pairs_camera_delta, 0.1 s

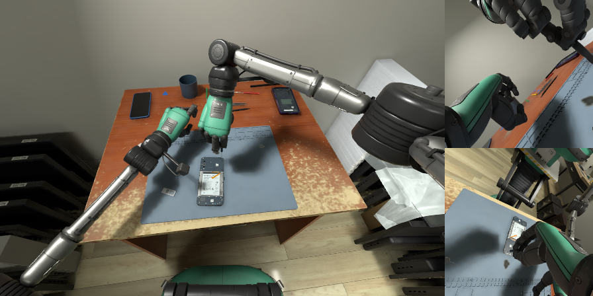R 1 -15 517, 0 49 87, -22 85 -48, 0, tips 13 38 124, 21 51 124, 5 52 121, -9 33 67, -19 34 62. L -97 -92 613, 26 -20 94, -38 88 29, 10, tips 17 -29 107, 18 -65 108, 6 -43 74, -10 -40 66, -21 -40 60. Base. Head 0 44. Camera 1258, 0 -60 -80

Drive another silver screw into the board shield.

R: grip=+1 thumb thumb_x=+1 thumb_y=+9 thumb_z=-3 index index_x=+0 index_y=-4 index_z=-2 middle middle_x=+0 middle_y=-4 middle_z=-2 ring ring_x=+0 ring_y=+0 ring_z=-1 little little_x=+1 little_y=+0 little_z=+0 | L: grip=-1 thumb thumb_x=+0 thumb_y=+0 thumb_z=+0 index index_x=+0 index_y=+1 index_z=+0 middle middle_x=+0 middle_y=+0 middle_z=+0 ring ring_x=+0 ring_y=+0 ring_z=-1 little little_x=+0 little_y=+0 little_z=+0 | base forward=+0 left=+0 turn_left=+0.0 | head pan=+0.1 tilt=+0.0
